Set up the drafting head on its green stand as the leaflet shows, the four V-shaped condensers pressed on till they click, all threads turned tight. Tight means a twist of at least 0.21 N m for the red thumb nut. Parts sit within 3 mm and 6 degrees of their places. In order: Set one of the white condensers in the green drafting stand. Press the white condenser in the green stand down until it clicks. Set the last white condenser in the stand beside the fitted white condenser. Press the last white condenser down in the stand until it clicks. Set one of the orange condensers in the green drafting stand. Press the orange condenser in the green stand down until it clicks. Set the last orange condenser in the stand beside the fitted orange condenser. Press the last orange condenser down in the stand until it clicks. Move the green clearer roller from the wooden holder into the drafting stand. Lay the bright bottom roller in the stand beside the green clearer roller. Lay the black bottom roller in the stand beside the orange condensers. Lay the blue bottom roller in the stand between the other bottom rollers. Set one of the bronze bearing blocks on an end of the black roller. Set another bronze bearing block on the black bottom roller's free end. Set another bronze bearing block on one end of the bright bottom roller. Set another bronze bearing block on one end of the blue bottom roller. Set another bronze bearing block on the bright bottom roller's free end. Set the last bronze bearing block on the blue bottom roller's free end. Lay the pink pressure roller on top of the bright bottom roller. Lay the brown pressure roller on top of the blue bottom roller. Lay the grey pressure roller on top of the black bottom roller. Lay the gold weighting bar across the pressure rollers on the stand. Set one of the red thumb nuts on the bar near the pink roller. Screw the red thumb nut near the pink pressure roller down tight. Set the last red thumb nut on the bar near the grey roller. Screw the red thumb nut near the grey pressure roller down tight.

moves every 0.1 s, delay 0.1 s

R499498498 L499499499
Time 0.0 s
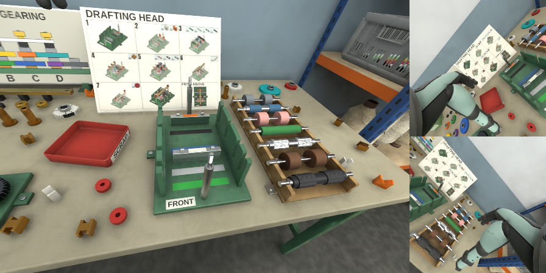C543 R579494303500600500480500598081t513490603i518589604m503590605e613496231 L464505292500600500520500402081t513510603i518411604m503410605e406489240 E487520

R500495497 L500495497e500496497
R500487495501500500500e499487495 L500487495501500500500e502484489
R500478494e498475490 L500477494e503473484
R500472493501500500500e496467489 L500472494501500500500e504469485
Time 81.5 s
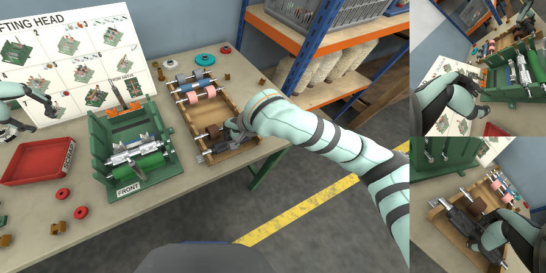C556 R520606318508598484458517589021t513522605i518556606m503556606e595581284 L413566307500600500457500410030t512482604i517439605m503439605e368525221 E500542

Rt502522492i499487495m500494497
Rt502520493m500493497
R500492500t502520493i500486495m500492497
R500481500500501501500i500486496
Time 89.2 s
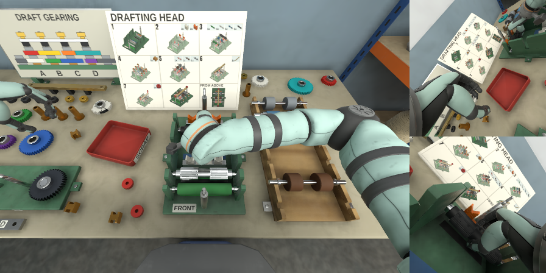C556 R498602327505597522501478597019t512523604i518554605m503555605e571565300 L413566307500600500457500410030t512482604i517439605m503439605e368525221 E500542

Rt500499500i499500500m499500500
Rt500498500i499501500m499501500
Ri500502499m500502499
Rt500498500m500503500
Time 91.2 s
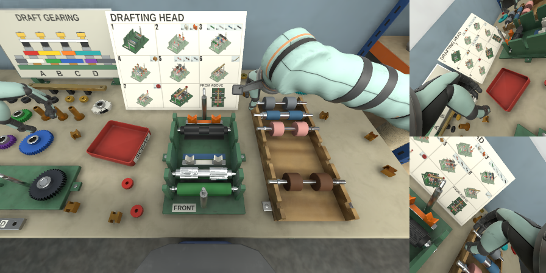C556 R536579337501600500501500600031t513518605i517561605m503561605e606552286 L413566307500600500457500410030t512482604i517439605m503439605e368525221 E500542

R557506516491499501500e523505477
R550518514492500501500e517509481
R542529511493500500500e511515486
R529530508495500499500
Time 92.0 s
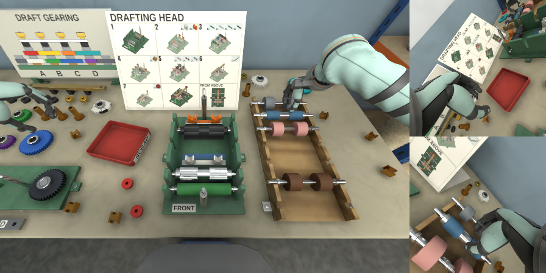C556 R566594346500598483500517598031t513518605i517561605m503561605e616559275 L413566307500600500457500410030t512482604i517439605m503439605e368525221 E500542

hold
hold
hold
R499498499
hold
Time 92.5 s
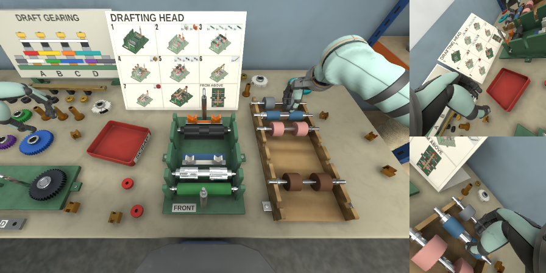C556 R566594346500598483500517598031t513518605i517561605m503561605e615559275 L413566307500600500457500410030t512482604i517439605m503439605e368525221 E500542

hold
hold
R500511499t500497500i500503500m501503500
R499524499
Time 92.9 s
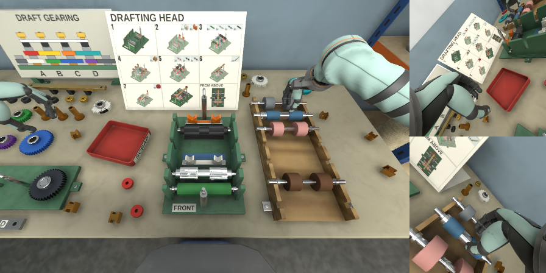C556 R566596346500598483500517598032t513517605i517562605m503561605e615560275 L413566307500600500457500410030t512482604i517439605m503439605e368525221 E500542

R500527499
R500522499t500499500m500501500
R500513499
hold
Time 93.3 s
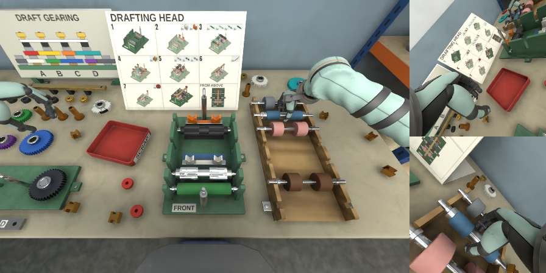C556 R565606346500598482500518598036t513515605i517564605m504563605e615566274 L413566307500600500457500410030t512482604i517439605m503439605e368525221 E500542

hold
hold
Rt500506500i500496500m500495500
hold
Ri500496500m500495500
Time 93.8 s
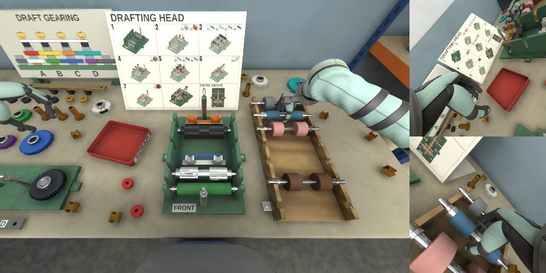C556 R566606346500598483500517598029t513519605i517561605m504560605e615566274 L413566307500600500457500410030t512482604i517439605m503439605e368525221 E500542

Rt500505500i500496500m500495500
Rt500504500i500496500m500495500
Rt500504500i500496500m500495500
Rt500499500i500496500m499500500
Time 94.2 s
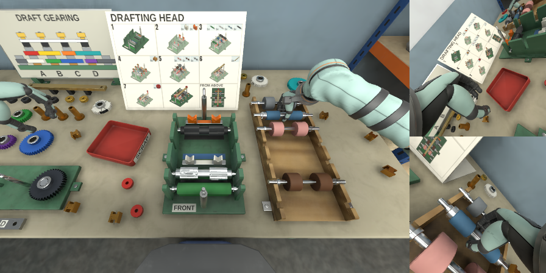C556 R566606346500598483500517598022t513522605i517557605m504556606e615566274 L413566307500600500457500410030t512482604i517439605m503439605e368525221 E500542

Rt500501499i500501500m500499499
Rt501510498i500496499m500496499
Rt501519495i500491498m500493498
Rt502523492i500487496m500492497
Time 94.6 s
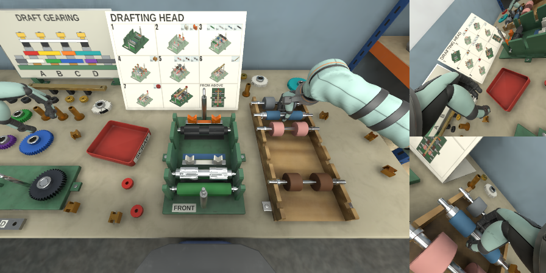C556 R566606346500598483500517598020t513523604i518556605m503556606e615566274 L413566307500600500457500410030t512482604i517439605m503439605e368525221 E500542

hold
R500492499i499487496m501491497
R500481499
R500465499
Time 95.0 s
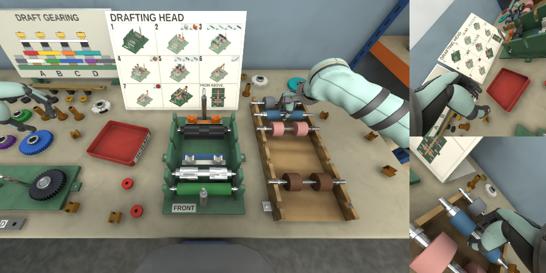C556 R565603345500598482500518598019t513525604i517556605m504556606e615564274 L413566307500600500457500410030t512482604i517439605m503439605e368525220 E500542

R500448499
R493443495t501520493i500485495m500489496
R479447488499500500500
R466460481
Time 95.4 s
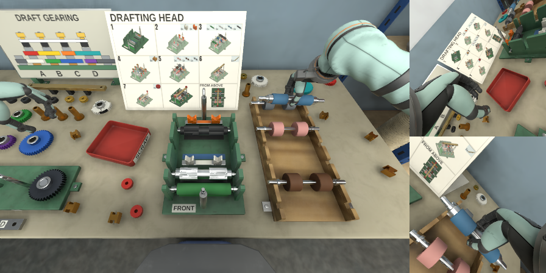C556 R561583343500598482500518598019t513525604i518556605m503556606e614552278 L413566307500600500457500410030t512482604i517439605m503439605e368525221 E500542

R454477475498500500500
R448489472498500500500
R447494471498500500500e475494523
R447496471498500500500
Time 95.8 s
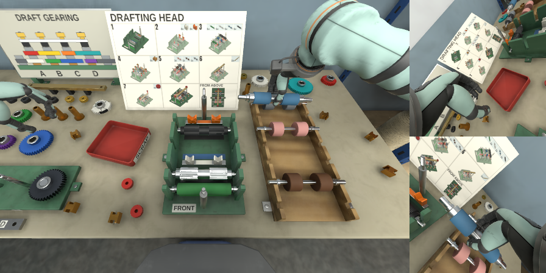C556 R540577332500598480500520598019t513525604i518555605m503556606e606546286 L413566307500600500457500410030t512482604i517439605m503439605e368525221 E500542

R447497471498500501500
R447497470498500501500
R447497470497500500500
R448498471e456488520
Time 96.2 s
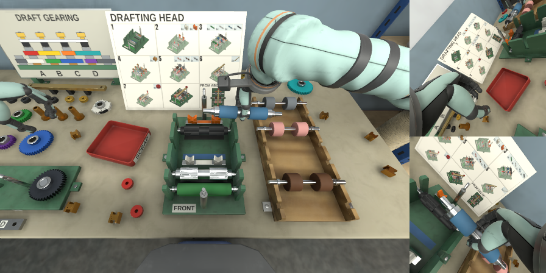C556 R517577319501597476500524597019t513525604i518555605m503556606e590539296 L413566307500600500457500410030t512482604i517439605m503439605e368525221 E500542

R449499471498500501500e453493517
R459505476e461499512
R476513486e477508507
R491512494499499501500e490511503
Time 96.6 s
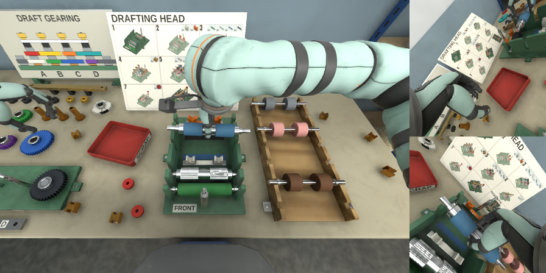C556 R499582310500597475500525597019t513525604i518555605m503556606e574539302 L413567307500600500457500410030t512482604i517439605m503439605e369525221 E500542

R499504498
hold
hold
hold
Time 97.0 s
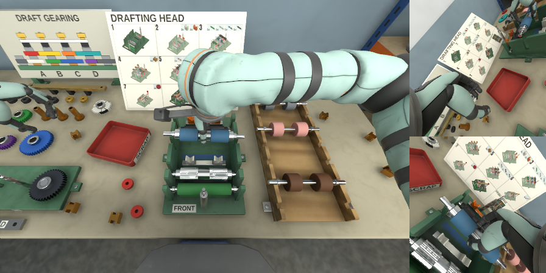C556 R498584309500597474499526597019t513525604i518555605m503556606e573540302 L413567307500600500457500410030t512482604i517439605m503439605e368525221 E500542

hold
hold
R502497499
hold
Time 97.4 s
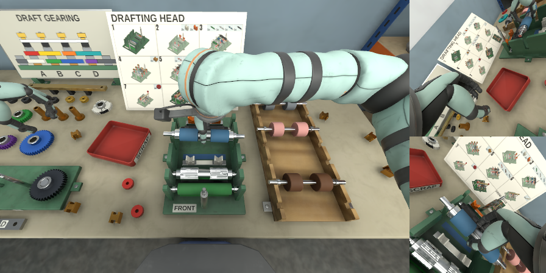C556 R498584309500597474499526597019t513525604i518555605m503556606e574540302 L413567307500600500457500410030t512482604i517439605m503439605e368525221 E500542

hold
R501496499
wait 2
R501498498500500498500
R501499497500499496500
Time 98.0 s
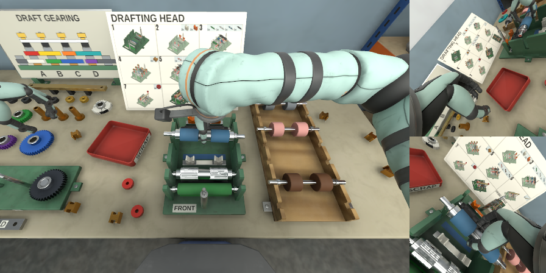C556 R499584309501596474500526596019t513525604i518555605m503556606e573540302 L413567307500600500457500410030t512482604i517439605m503439605e368525221 E500542

R500501498
R500502498500499499500
R501503499
R501503499
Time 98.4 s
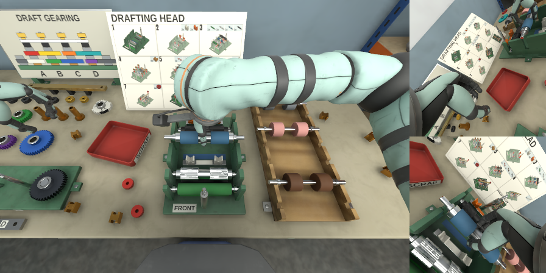C556 R499586309504596474499526596019t513525604i518555605m503556606e572541302 L413567307500600500457500410030t512482604i517439605m503439605e368525221 E500542

R501503499
R501504499
R501508499
R501511499
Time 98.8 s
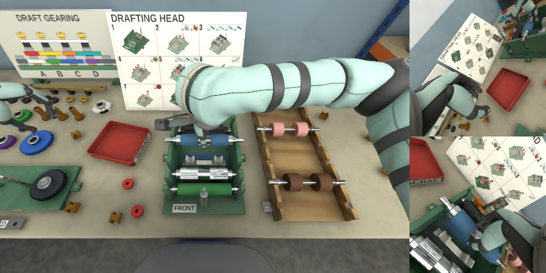C556 R499590309504596474499526596019t513525604i518555605m503556606e572544303 L413567307500600500457500410030t512482604i517439605m503439605e368525221 E500542

R501513499
R501514499e500519499
R501513499501500500500t502520493i499486495m501489495e500519499
R501512499e500515499
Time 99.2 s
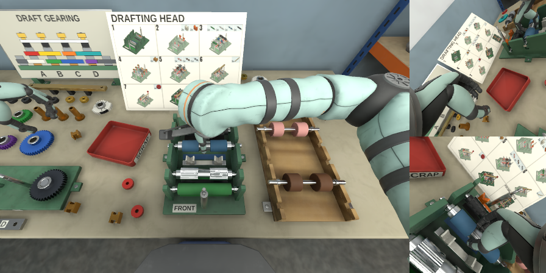C556 R498598309504596474499526597019t513524604i518555605m504556606e572551302 L413567307500600500457500410030t512482604i517439605m503439605e368525221 E500542

R501510498e500511499
R501507499e500508499
R501502499e500505499
Re500502500
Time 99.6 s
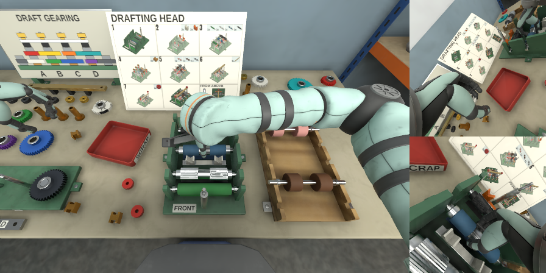C556 R499602309504596474499526597018t514524604i518555605m504555606e572555302 L413567307500600500457500410030t512482604i517439605m503439605e368525221 E500542

hold
hold
R501498499t501515496i499490497m500492497
Rt500505499i500496499m500497499
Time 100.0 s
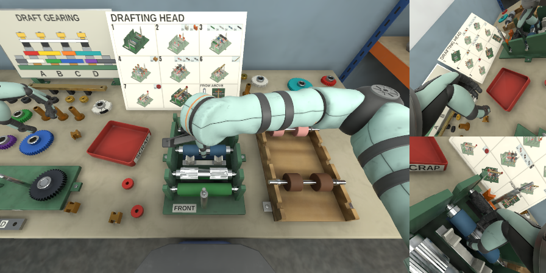C556 R499602309504597474499526597019t514524604i517555605m504555606e572555302 L413567307500600500457500410030t512482604i517439605m503439605e368525221 E500542

Rt500499500i500501500m500501500
Ri500501500m500501500
Rt500499500i500502500m500502500
Rt500498500i500502500m500502500
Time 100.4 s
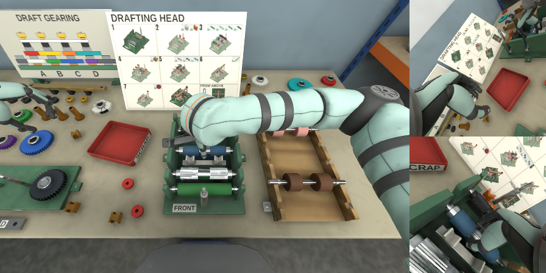C556 R499602309504597474499526597023t513522605i518558605m504558606e572555302 L413567307500600500457500410030t512482604i517439605m503439605e368525221 E500542

Rt500495500i500504500m500504500
Ri500504500m500503499
Ri500502500m499502499
Rt499499500
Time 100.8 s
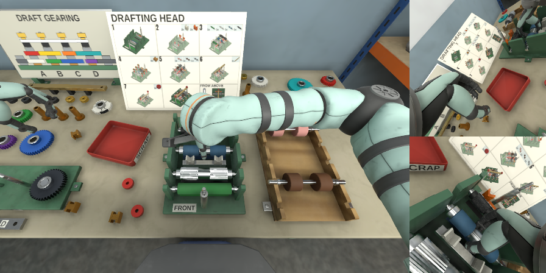C556 R499602309504597474499526597031t513518605i518562605m504561605e572555302 L413567307500600500457500410030t512482604i517439605m503439605e368525221 E500542

R501497499i500499500 L500497500
R502487500t499499500 L496492504500504500500
R504474501 L491488510500508500500
R508460501501499500500 L481491521500516500500
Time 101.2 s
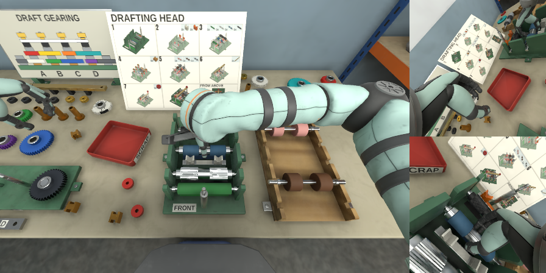C556 R499597310504597474499526597031t513518605i518561605m503561605e573550302 L411564310500600500452500412030t512482604i517439605m503439605e368525223 E500542

R514450499501498501500 L472498530500522500500
R519447498501497501500e520466494 L470512531500522500500
R525449498502496500500e524470490 L475526527501520501500
R536458497503495500500e534479485 L482537520501515501500
